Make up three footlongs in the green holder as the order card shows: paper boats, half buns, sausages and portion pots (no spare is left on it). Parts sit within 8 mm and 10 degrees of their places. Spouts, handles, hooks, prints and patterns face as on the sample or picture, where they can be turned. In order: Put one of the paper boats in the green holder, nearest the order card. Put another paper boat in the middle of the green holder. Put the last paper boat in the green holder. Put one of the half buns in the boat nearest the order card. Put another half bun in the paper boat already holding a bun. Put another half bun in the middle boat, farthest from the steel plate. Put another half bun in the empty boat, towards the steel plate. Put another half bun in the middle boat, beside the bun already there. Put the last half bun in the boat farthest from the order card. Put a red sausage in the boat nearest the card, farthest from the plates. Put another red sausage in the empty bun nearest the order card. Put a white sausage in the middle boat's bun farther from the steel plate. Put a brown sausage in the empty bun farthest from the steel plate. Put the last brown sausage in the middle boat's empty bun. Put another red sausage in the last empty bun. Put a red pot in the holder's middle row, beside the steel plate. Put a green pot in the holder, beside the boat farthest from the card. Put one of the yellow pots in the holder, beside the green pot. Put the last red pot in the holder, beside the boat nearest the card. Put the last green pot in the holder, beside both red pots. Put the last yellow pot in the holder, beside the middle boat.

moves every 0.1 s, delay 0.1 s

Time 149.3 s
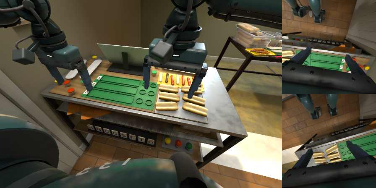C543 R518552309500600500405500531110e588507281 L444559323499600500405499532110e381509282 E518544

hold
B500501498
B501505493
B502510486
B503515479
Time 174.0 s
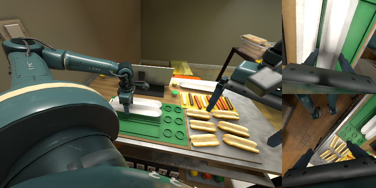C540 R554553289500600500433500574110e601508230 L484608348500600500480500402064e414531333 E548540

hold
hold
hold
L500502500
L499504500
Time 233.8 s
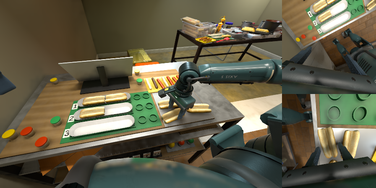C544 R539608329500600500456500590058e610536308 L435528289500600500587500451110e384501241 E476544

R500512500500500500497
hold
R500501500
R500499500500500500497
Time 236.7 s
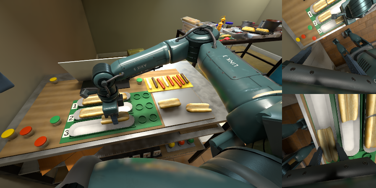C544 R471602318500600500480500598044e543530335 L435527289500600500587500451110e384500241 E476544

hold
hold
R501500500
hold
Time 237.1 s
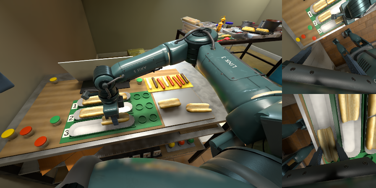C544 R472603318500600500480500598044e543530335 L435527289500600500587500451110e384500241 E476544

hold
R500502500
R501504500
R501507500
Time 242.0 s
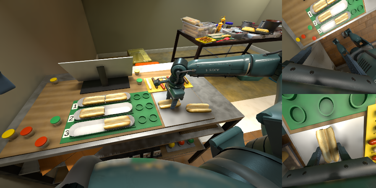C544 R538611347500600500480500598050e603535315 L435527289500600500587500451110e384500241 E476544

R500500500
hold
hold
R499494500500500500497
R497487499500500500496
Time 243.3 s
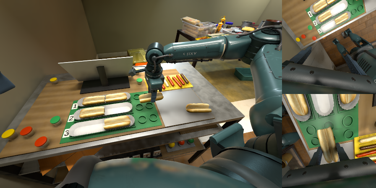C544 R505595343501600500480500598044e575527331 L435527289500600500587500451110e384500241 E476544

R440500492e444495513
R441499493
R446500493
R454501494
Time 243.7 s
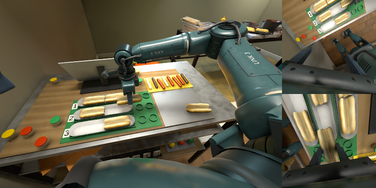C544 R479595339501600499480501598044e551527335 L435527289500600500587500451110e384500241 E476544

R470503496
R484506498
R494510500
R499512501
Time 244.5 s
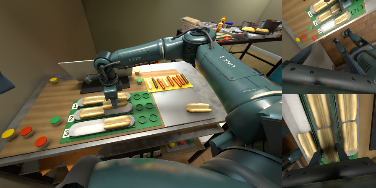C544 R467600338500600500480500598044e542530335 L435527289500600500587500451110e384500241 E476544

hold
hold
R500502500
R501506500501501500500
R501511500
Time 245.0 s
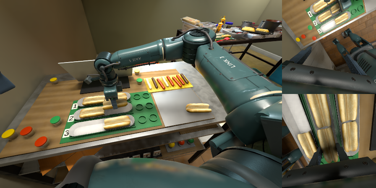C544 R467601338500600500480500598044e542531335 L435527289500600500587500451110e384500241 E476544

R501514500500501500500
R500514500
R500511500
R500507500
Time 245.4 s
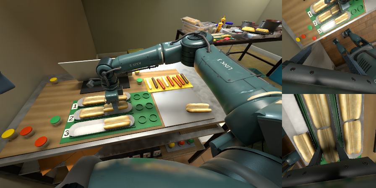C544 R468607337500600500482500598044e541534335 L435527289500600500587500451110e384500241 E476544

R500503500500500500514
R500501500
hold
hold
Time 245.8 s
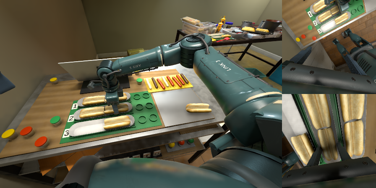C544 R468608338500600500482500598058e541534335 L435527289500600500587500451110e384500241 E476544

hold
hold
R501494500
R503487501
R513478501500501500500
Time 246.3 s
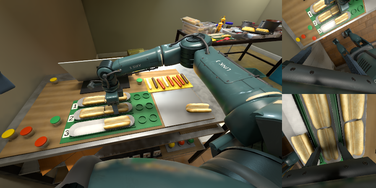C544 R468606338500600500482500598058e542533335 L435527289500600500587500451110e384500241 E476544

R525474500
R542481500500502500500
R554491501500503500500e553490496
R562498501500503500500
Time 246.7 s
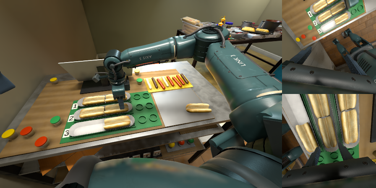C544 R482598338500600500484500599058e560528335 L435527289500600500587500451110e384500241 E476544

R563500501499503500500
R564501501499503499500
R564500501500503499500
R564500500500503499500
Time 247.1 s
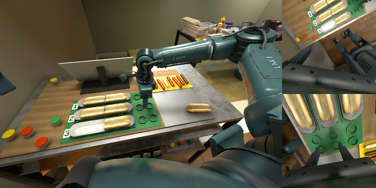C544 R509598339500600500488500599058e587529326 L435528289500600500587500451110e384501241 E476544

R564500500500503500500
R564500501499503500500
R564501501499504499500
R564501501500504499500
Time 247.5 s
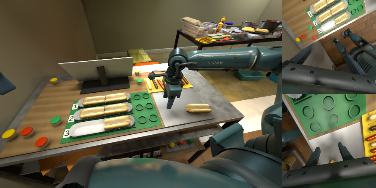C544 R541598340500600500494500600058e609534308 L435528289500600500587500451110e384501241 E476544

R563500501500503500500
R561500501500503500500
R554501501e518513460
R540503501500502499500e511510472
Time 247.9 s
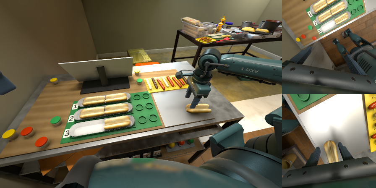C544 R567598340499600500498500600058e622540288 L435527289500600500587500451110e384501241 E476544

R524506501e505506485
R511510501e502503494
R504512500
R500509500
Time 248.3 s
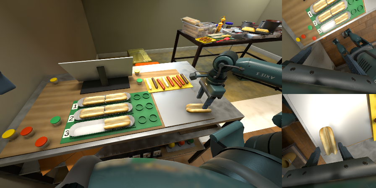C544 R574601341500600500499500600058e624541283 L435527289500600500587500451110e384500241 E476544

R499505500
hold
R500501500
hold
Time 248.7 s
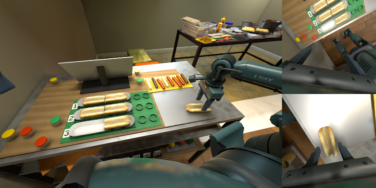C544 R574603341500600500499500600058e623541284 L435527289500600500587500451110e384500241 E476544

hold
R499501500
R498502500
R497505500499499500500
R497509499
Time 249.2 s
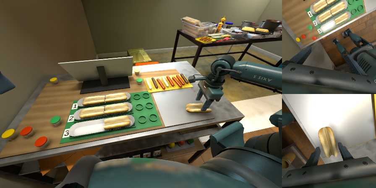C544 R573604341500600500499500600058e623541285 L435527289500600500587500451110e384500241 E476544

R499512499500499500500
R500513500
R500512500
R500510500500500500497
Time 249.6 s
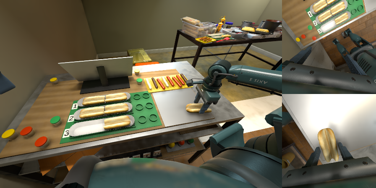C544 R572609340500600500498500600058e623541285 L435527289500600500587500451110e384500241 E476544

R500505500500500500496
R500500501
R500499500500500500497
R500499500
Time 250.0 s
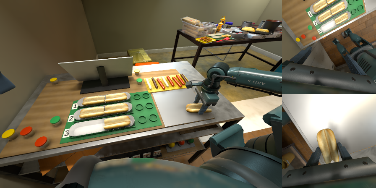C544 R572611340500600500498500600051e623541286 L435527289500600500587500451110e384500241 E476544

R500500500500500500497
hold
hold
hold
R499494500500500500497
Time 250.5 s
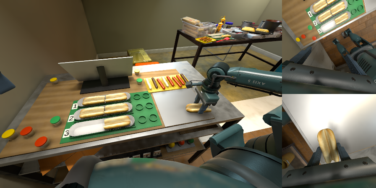C544 R572611340500600500498500600049e623541286 L435527289500600500587500451110e384500241 E476544

R497487499500500500496
R486474497500500500509
R472465494500499500497
R454469491500498500500
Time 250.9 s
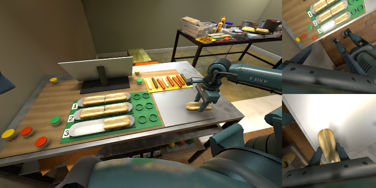C544 R568602339500600500498500600047e622540288 L435527289500600500587500451110e384500241 E476544

R440480488500498500500
R433491486500498500500e469481549
R431497485500497500500e461478553
R431499486500497500500
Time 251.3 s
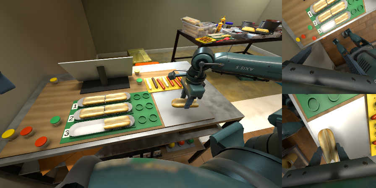C544 R542595334500600500494500600045e609533308 L435528289500600500587500451110e384501241 E476544

R430501486500497500500
R429501486500497501500
R429500485500498501500e431488538
R429500486500498501500e427489530
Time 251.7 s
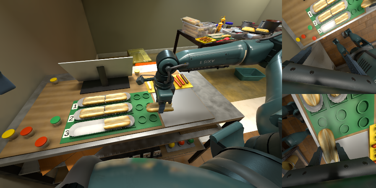C544 R512595327501600500490500599045e582526328 L435527289500600500587500451110e384501241 E476544

R429500487500497501500
R428500487500497501500
R428500486500497501500
R428501486500497501500
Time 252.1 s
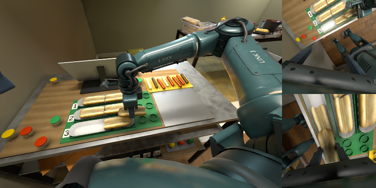C544 R477595319501600500485500599045e550525335 L435527289500600500587500451110e384500241 E476544

R429501487500498501500
R432500487500498501500
R438500489501497501500e441503482
R454503492
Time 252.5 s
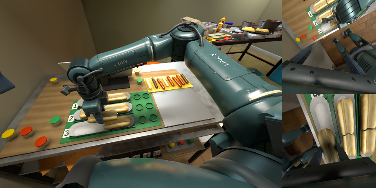C544 R452595313501600499482501598045e521527329 L435527289500600500587500451110e384500241 E476544

R472506496
R487510500500500501500
R496512502
R500510501
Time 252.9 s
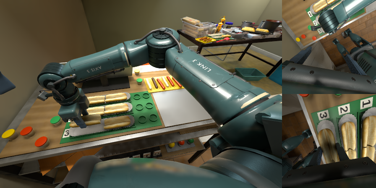C544 R441598311500600500481500598045e514530326 L435527289500600500587500451110e384500241 E476544

R500506501
hold
hold
hold
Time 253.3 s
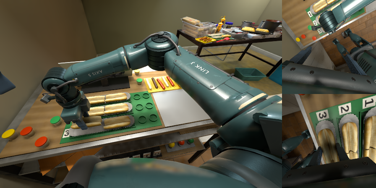C544 R441601311500600500481500598045e514531327 L435527289500600500587500451110e384500241 E476544

R501502500500499500500
R501504500
R501508500
R500510500
